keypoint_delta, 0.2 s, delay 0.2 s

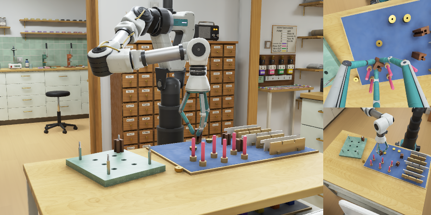R 126 291 1262, 0 100 0, 97 0 -25, 16, tips 0 -13 197, 15 6 199, -14 5 198. Base. Camera 1145, 0 16 99, 100 0 0

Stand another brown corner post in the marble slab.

R492499498513499496485499504t500504499i485494495m512496496 B500500500
